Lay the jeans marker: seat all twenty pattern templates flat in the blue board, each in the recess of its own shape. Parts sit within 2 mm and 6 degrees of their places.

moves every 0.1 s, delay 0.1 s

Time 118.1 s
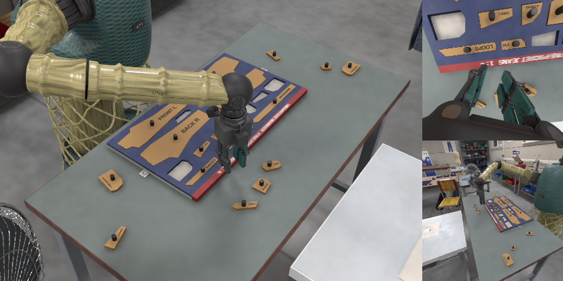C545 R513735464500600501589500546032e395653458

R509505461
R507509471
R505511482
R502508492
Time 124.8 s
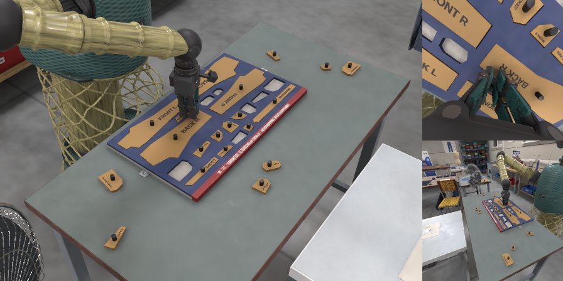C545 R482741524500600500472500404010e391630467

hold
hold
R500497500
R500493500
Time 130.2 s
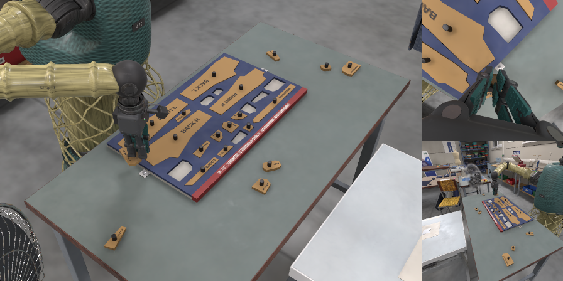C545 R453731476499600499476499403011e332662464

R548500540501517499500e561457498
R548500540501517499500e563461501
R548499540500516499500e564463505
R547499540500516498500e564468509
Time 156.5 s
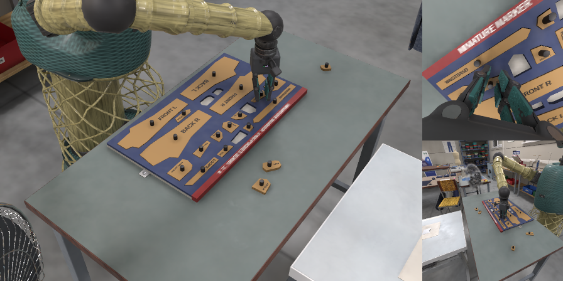C545 R538738543500600500400500495020e445632485

R509492507500492500500
R518498514500484501500
R527500521500475501500e527514510
R535501526500467500500e534519514
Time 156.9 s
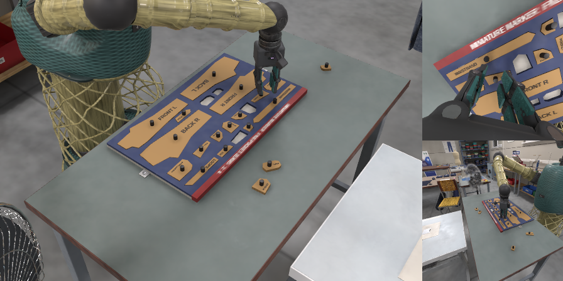C545 R542734546500600500402500482032e447632487

R542501531500460500500e539521520
R546500536500456500500e543523526
R548500537500455499500e542524528
R547500536500456499500e540524530
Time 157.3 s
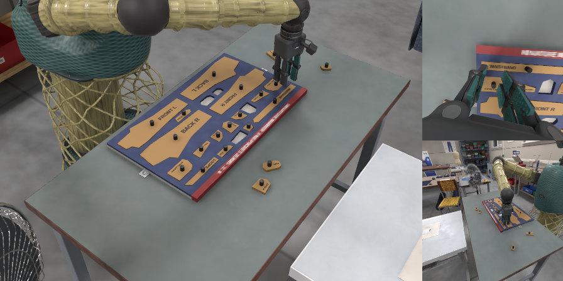C545 R560734559499600500427499431032e464641496

R547500536500455499500e540525534
R548501537500455499500e539526537
R547501536500455499500e537525540
R544501534500458499500e533522541
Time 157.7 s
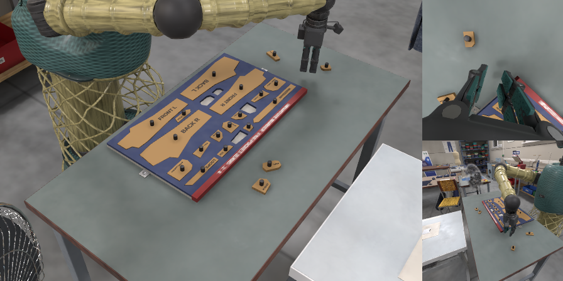C545 R580734575499600500486500401032e482652511

R538502529500464499500e528519539
R530507523500471499500e521517532
R521512516500480498500e515516522
R512512509500489498500e508512511
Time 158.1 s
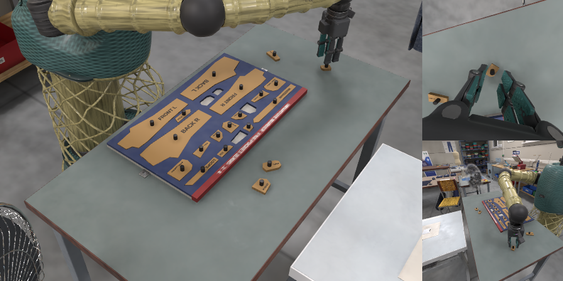C545 R597735587498600500540501409032e494662527

R505505503500495499500
hold
hold
hold
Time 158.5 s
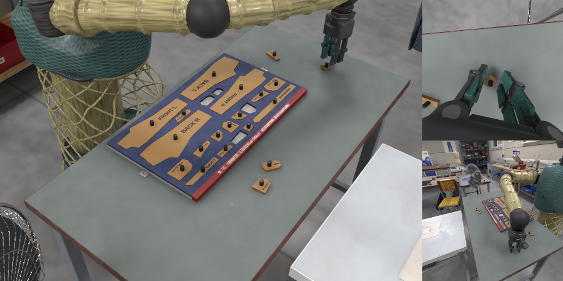C545 R600738590499600501550501414032e497665531

hold
hold
R500501499
hold
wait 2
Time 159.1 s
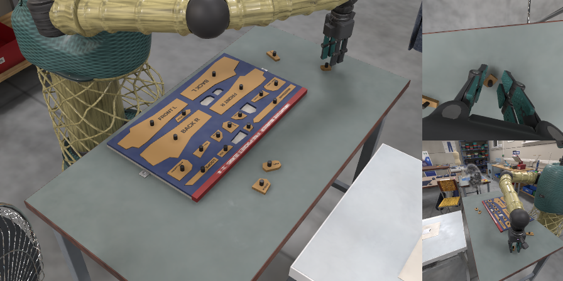C545 R600739589500600500550501413032e497665530

R499504500
R499509499
R499510499
R499508500
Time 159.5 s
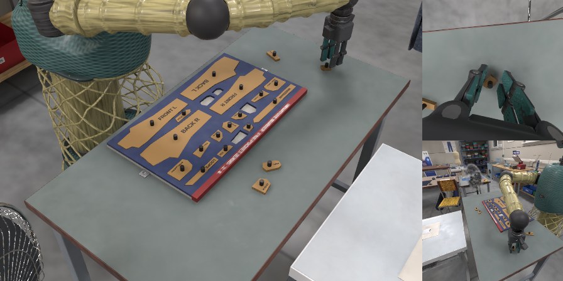C545 R600741589500600500550501413032e497666530

R500505500
R500503500
hold
R500500500499500500468
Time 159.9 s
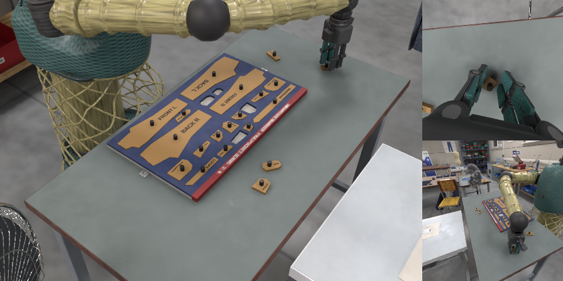C545 R600744589500600500550501413032e497667530

hold
R500500501
hold
hold
hold
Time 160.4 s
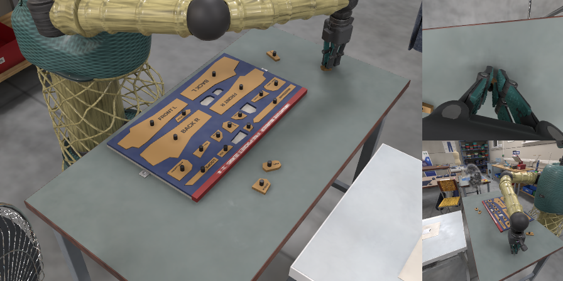C545 R600743589500600500550500413011e497666531

hold
R500496500
R500491500e497498497
R500484500e497495498
R498480499500501500500e497491498
R493479497500505500500
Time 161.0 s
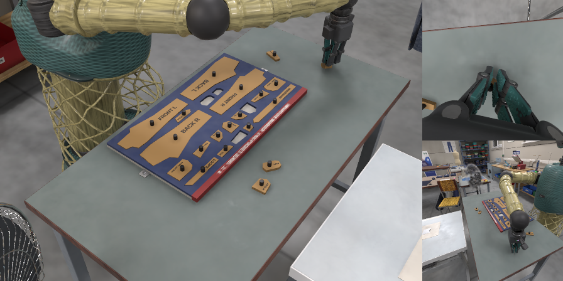C545 R600740589500600500550500413011e497665530

R485483494500511500500
R474487489500518500500
R464491485501525500500e477481467
R454494481501531500500e471480461
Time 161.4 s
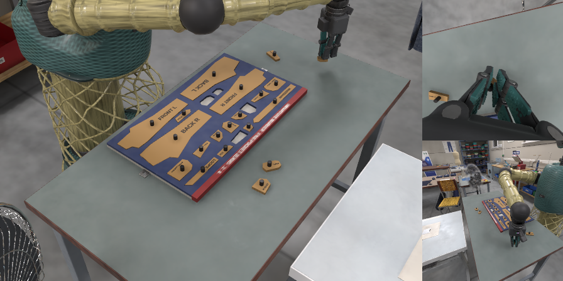C545 R593733586501600499535499406011e492658524

R447498478501536501500e466477460
R444499477501539501500e464475462
R444500477500539501500e462475465
R444500477500539502500e461475469
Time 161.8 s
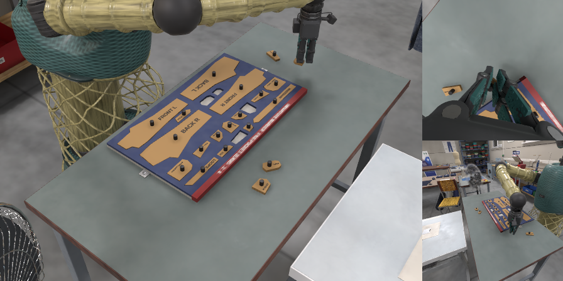C545 R572731578501600500484500401011e477647507

R444500476501539502500e459476471
R444500476501539501500e458476473
R444500477500539501500e457476476
R444499477500539501500e456476479
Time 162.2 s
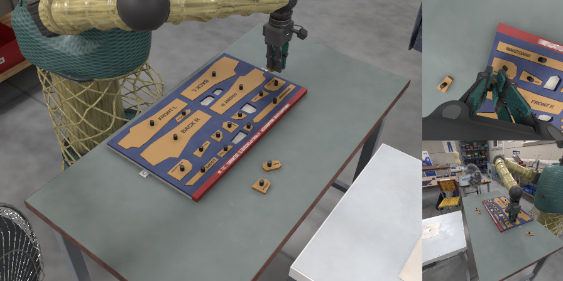C545 R548731567501600500432501426011e459636494

R444499477500539501500e454477480
R444500477500539501500e453479482
R446501477500539501500e453480485
R451502479500535501500e457484487
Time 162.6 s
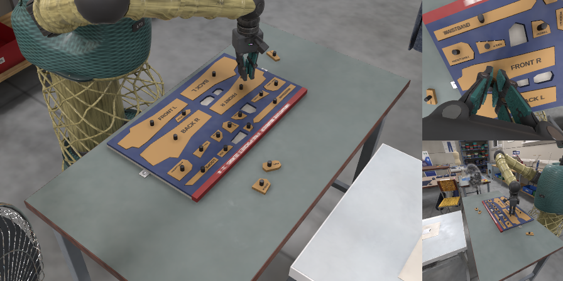C545 R523731558501600500403501476011e439626486

R459504483500529501500e465488490
R470509488500521501500
R480513492500514501500
R491513496500507501500
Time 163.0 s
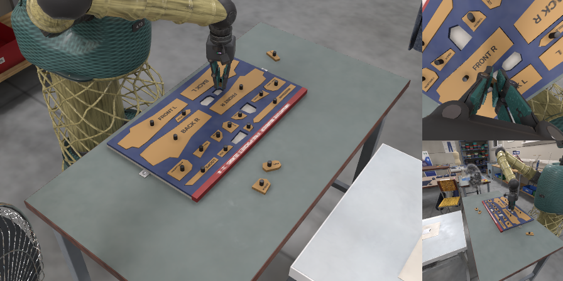C545 R505733550501600500402501519011e424621481

R497510499
R500505500
hold
hold
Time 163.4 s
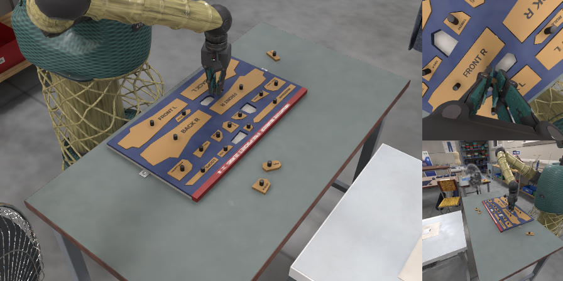C545 R503738549500600500403500526011e423621481

R501501501
R501503501
R501503501
R500502500
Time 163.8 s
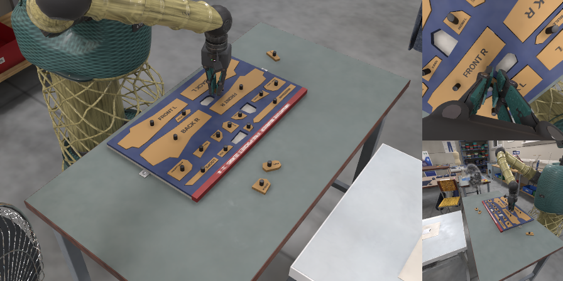C545 R503738549500600500403500525011e424621481

R500501500e500504497
R500502500
R500504500
R500505501
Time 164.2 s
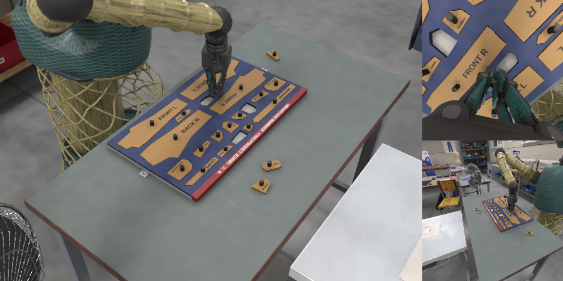C545 R503739549500600500403500525011e424623480

R500505501
R500504500
R500502500
hold
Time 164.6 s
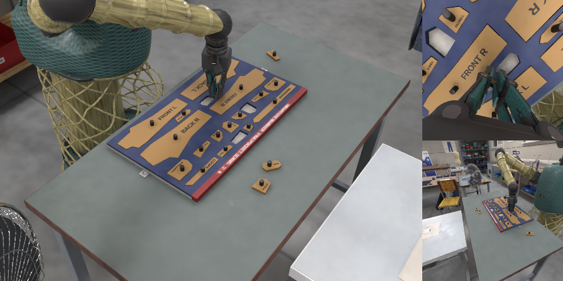C545 R503741549500600500403500525011e425623480

hold
R500500500500500500500
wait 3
R500500500500500500510
R500500500500500500509
